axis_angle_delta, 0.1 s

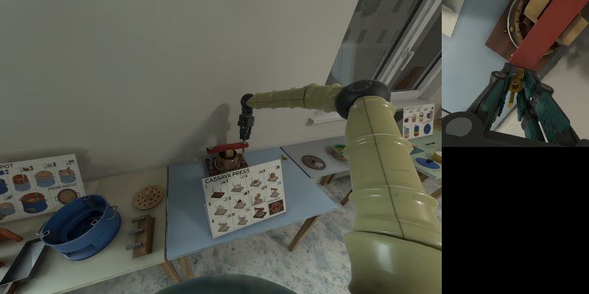R 914 -281 260, 0 -1 -100, 90 44 0, 17. Base. Camera 137 -13 778, 79 -11 -60, -14 -99 0

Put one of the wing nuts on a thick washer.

position: 0.0 -0.1 -0.9; rotation: 0.84 -0.50 0.20 0.2; gripper: 0.0
base: 0.0 0.0 0.0
